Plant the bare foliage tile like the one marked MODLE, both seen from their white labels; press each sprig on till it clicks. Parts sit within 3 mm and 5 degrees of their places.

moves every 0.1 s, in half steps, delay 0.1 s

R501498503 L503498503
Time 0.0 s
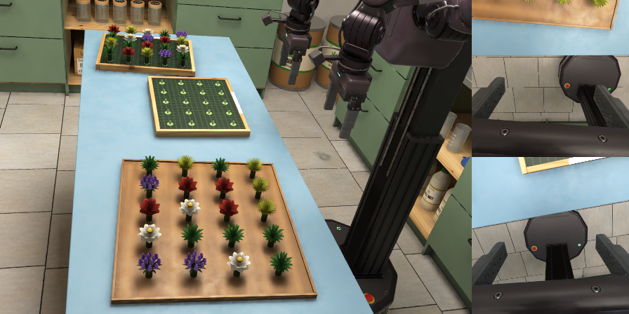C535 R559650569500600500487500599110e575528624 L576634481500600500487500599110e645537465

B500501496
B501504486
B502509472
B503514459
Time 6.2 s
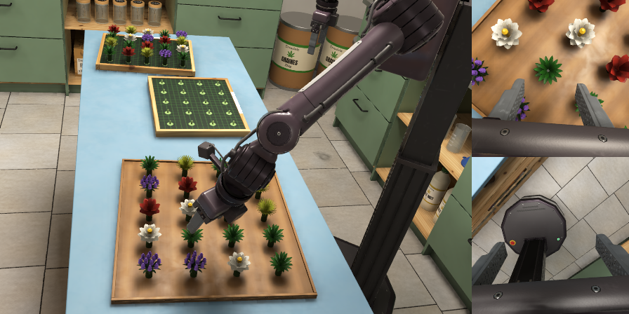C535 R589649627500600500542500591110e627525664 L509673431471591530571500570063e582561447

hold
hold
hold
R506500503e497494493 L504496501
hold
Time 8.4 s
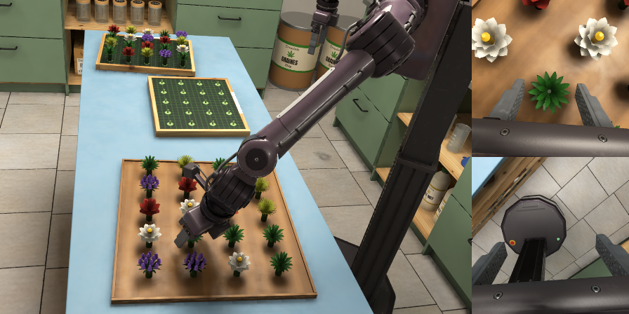C535 R589649627500600500542500591110e627525663 L503690436471591530571500570063e575574447

hold
hold
hold
hold
L502480500
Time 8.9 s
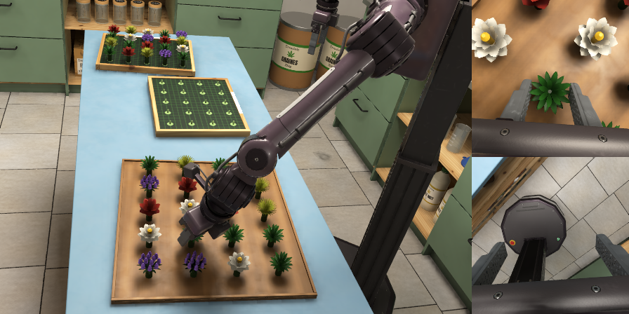C535 R589649627500600500542500591110e627525663 L503690436471591530571500570046e575574447

L502460502
L503434507
L502418516
L493426546
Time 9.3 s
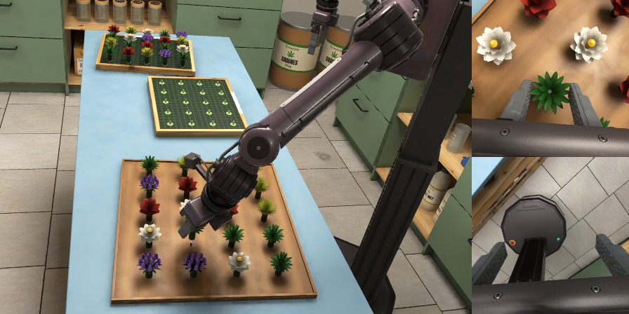C535 R589649627500600500542500591110e627525663 L503679436470591529571500571046e580565447

L487446577502500500500
L482470596502498500500
L481490604500498500500
L481498604
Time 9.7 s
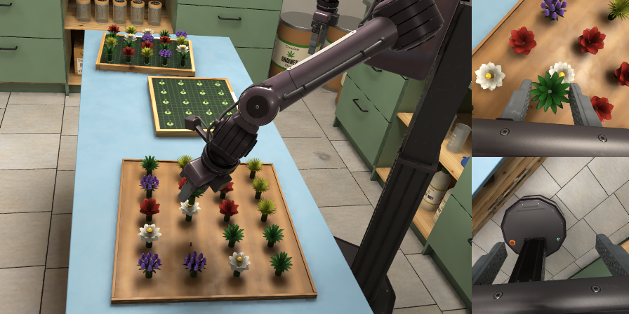C535 R589650628500600500542500591110e627525663 L499669454470591530570500571046e582561447

L481498604500498500500
L480498606
L482498607
L482498607500498500500
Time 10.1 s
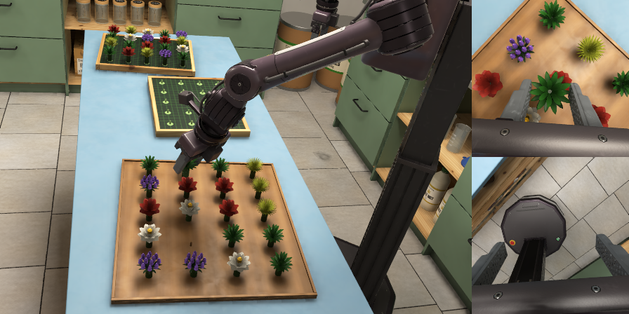C535 R589649627500600500542500591110e627525663 L494670477470591529569500572046e578566447

L480498606
L480498606502498502500
L483498605
L483498605500498500500
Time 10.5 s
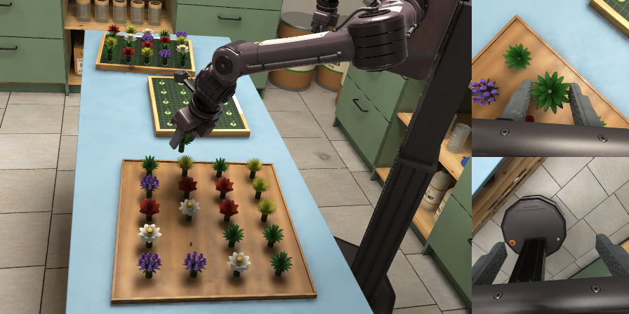C535 R589649628500600500542500591110e627525663 L489670501469590529568500573046e570577449

L480498606
L480498606500498500500
L482498607
L483498605500498502500
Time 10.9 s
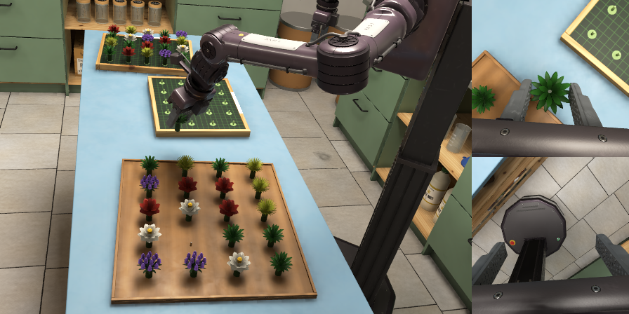C535 R589649627500600500542500591110e627525663 L484670524469591529567499574046e559594457

L483498605
L483498605498498500500
L482498607498498500500
L480498606
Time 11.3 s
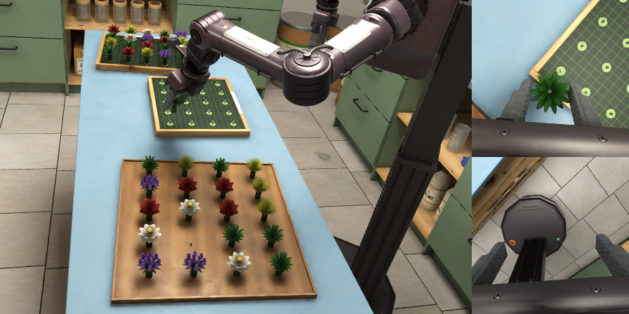C535 R589649627500600500542500591110e627525663 L480670548468591528566500575046e547606473

L481498604500498502500e453520588
L483498605
L483496605502498500500
L483498605502496500500
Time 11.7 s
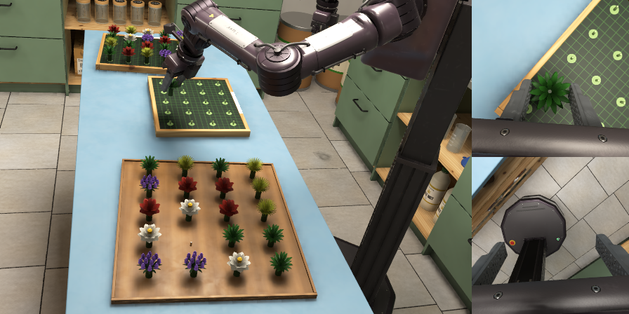C535 R589650628500600500542500591110e627525663 L475670572468591527565500576046e538610494

L483498605
L483498605500498502500
L483496601
L485496591
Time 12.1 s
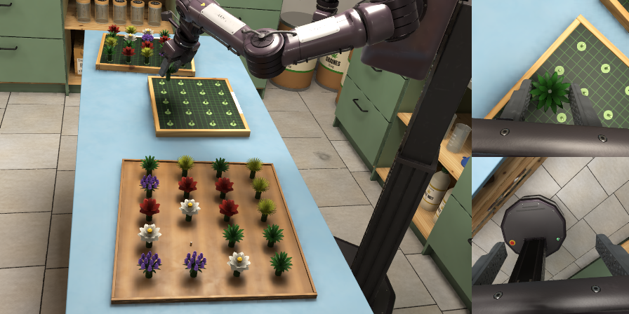C535 R589650628500600500542500591110e627525663 L470670595467591527564500577046e533609517

L487498577500498500500
R502498498 L492498553
L495496532502498502500
L498498514
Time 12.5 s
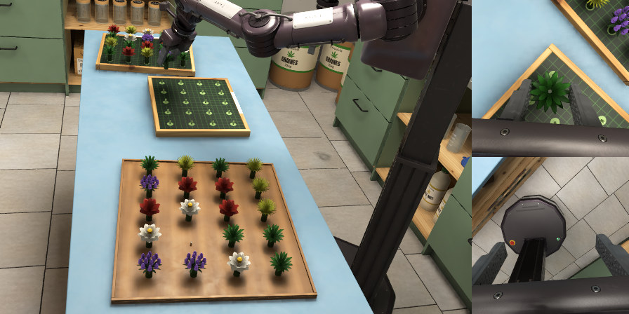C535 R589650628500600500542500591110e627525663 L467670611467591526563500578046e534606531

hold
L503498496500500500500
hold
L502502500
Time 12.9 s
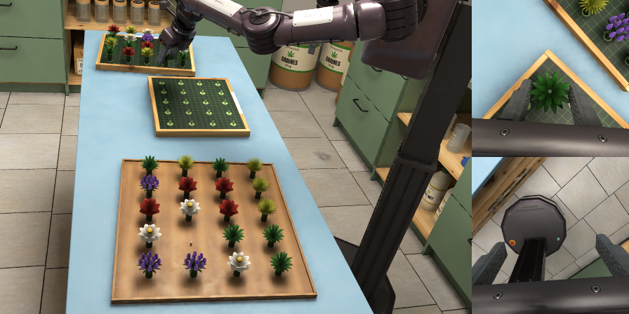C535 R589649628500600500542500591110e627525663 L467670612467591526562500578046e534606532

L495524509
L487546516
L490550511
L500544502
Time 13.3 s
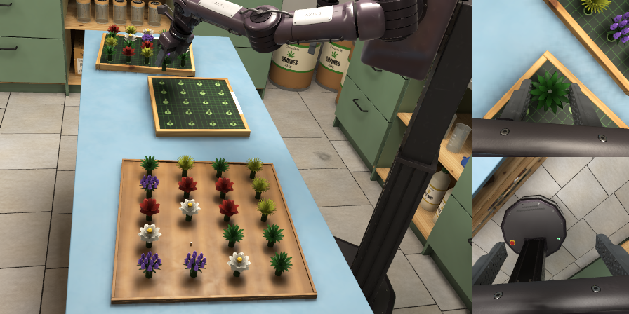C535 R589649628500600500542500591110e627525663 L464677614467591526562500578046e536606538

L505536497
L505528497
L505526497
L505532495
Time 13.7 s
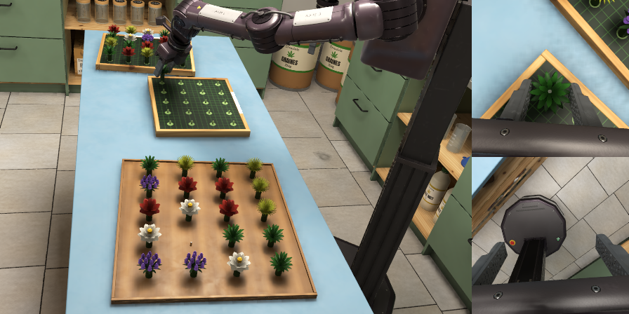C535 R589649628500600500542500591110e627525663 L464684614466590526562501578046e537608540

L502530498
L504532499
hold
L503530496
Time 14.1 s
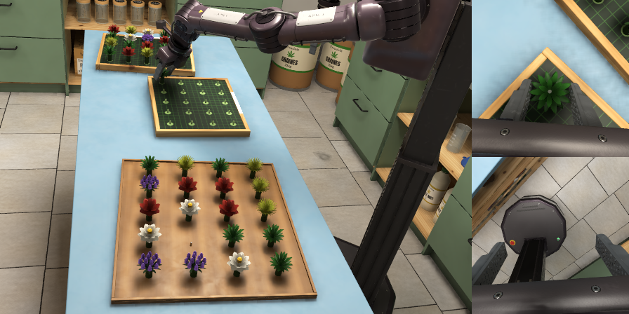C535 R590649627500600500542500591110e627525663 L464687614465590527562500578046e538609542

L505510497
L505492497
L504488499
L504486499
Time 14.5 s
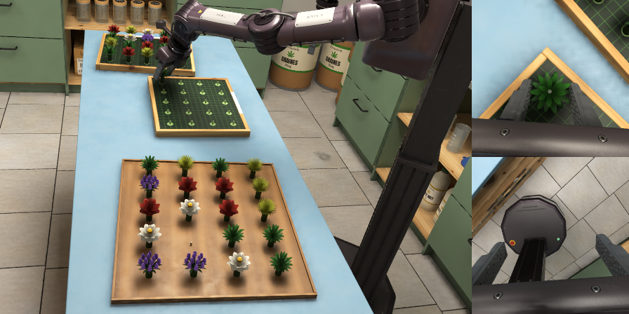C535 R588650628501600500542500591110e627525663 L464687614467591526562500578046e537609540

hold
hold
L504486499500500500513
hold
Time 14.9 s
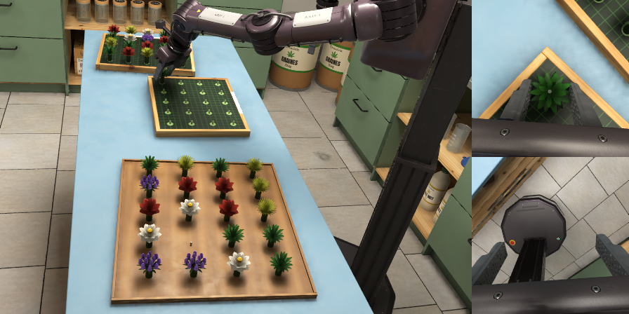C535 R589649628500600500542500591110e628525663 L464686614467591526562500578046e537609540

L502488498
hold
L507498495
hold
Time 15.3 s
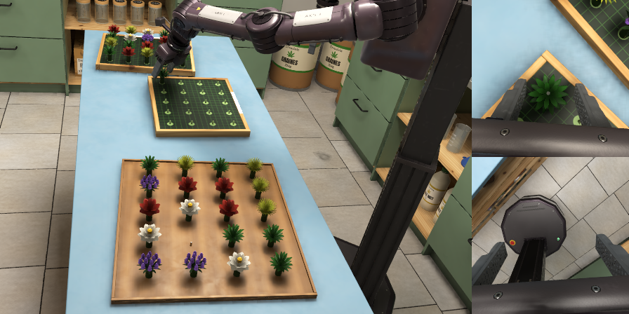C535 R589649628500600500542500591110e628524663 L464685615467590526562500578059e537608540

L505500497
L505486497
L505468495
L509448481e486486472
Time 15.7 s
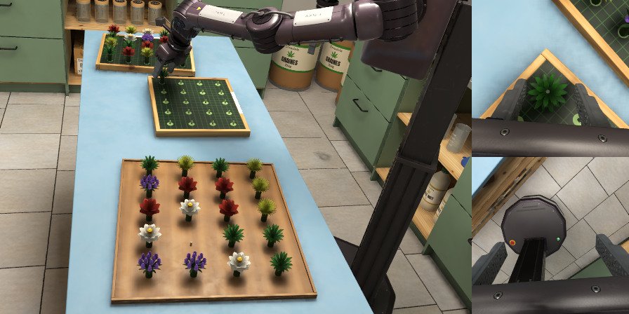C535 R589650628500600500542500591110e627525663 L464683615467591526562500578059e537608539

L514440462e482488447
L521458428
L529484401500502500504
L532498390
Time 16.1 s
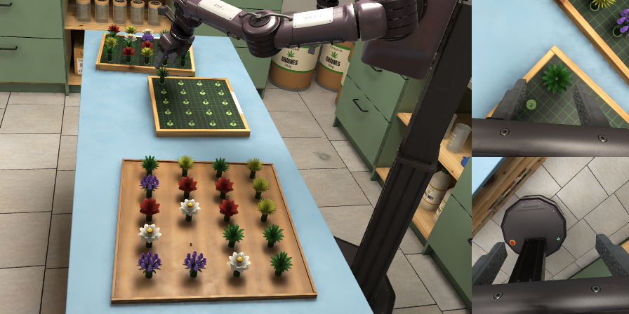C535 R589650628500600500542500591110e627525663 L467673604466590526562501578059e534609519

L532500390500504498500
L532500392
L534500392500502498500
L534500392500504500500
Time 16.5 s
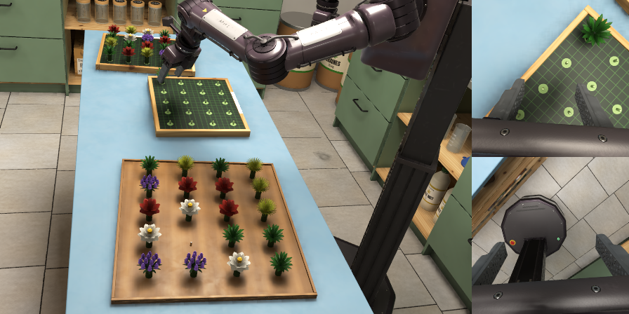C535 R589649628500600500542500591110e627525663 L474673579467590527564500577063e538611494

L534502392
L532502392500502498500e538474409
L532500393500504498500e541464413
L532500393
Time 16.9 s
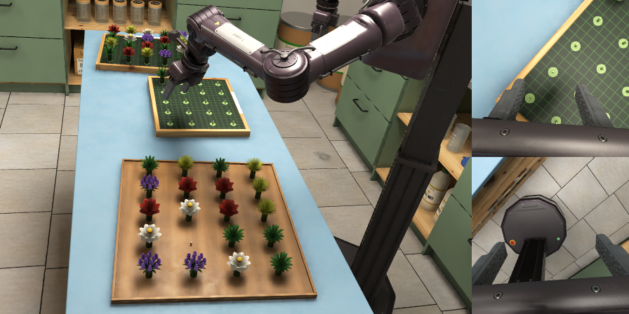C535 R589649628500600500542500591110e628525663 L481673555468590528566500575063e548606472

L532498395500502500500
L533498396500504500500
L534498394
L532500393500502500500
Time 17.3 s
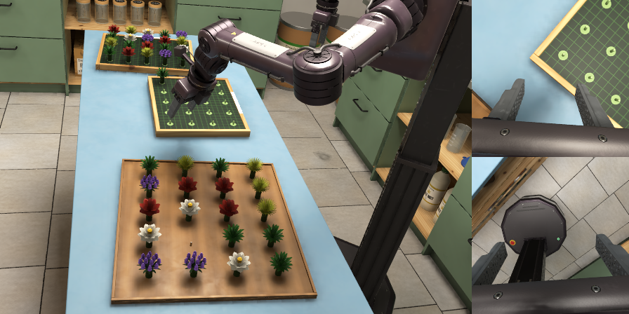C535 R589649627500600500542500591110e627525663 L488673531469591529568500574063e561593455

L532500395500502500500
L532504395500504500500
L531510397
L529516409500502500500
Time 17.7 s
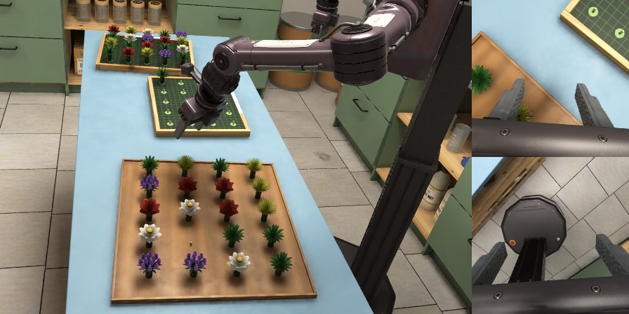C535 R589649627500600500542500591110e627525663 L494674507469591529569500572063e572574448

L525518423500504500500
L518516446
L511510465500502500500
L506504485
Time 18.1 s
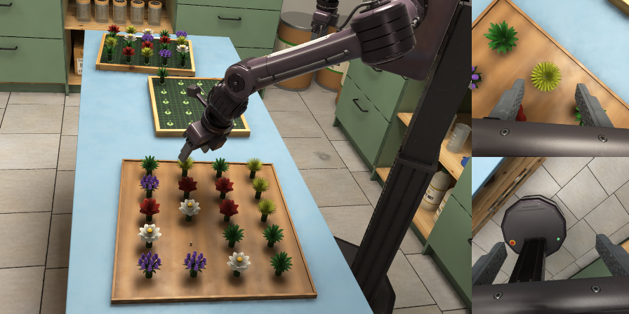C535 R589649627500600500542500591110e627525663 L499678492470590530571500570063e575568448

hold
L504498501
hold
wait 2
L495510509
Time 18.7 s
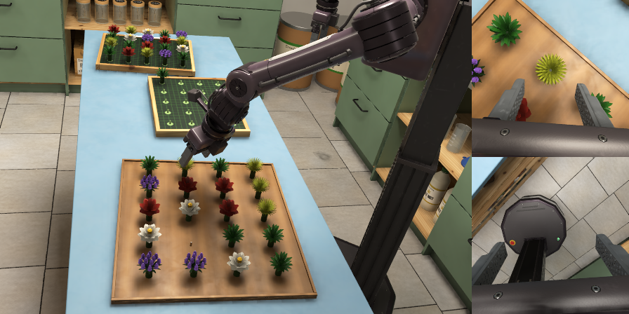C535 R589649628500600500542500591110e627525663 L499678491470591530571500570063e575568448

L485522518
L482538524
L480546523
L487536516
